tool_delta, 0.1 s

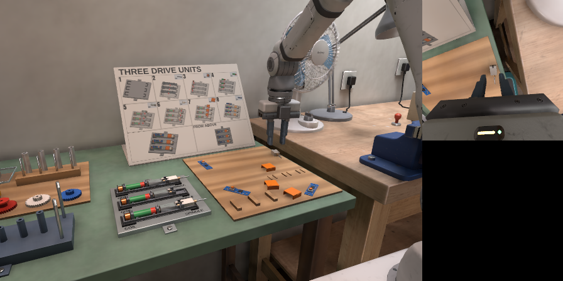R 197 276 790, 0 100 0, 99 0 16, 29. Camera 1172, 0 33 94, 100 0 0

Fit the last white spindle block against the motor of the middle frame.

R502504500499501497500
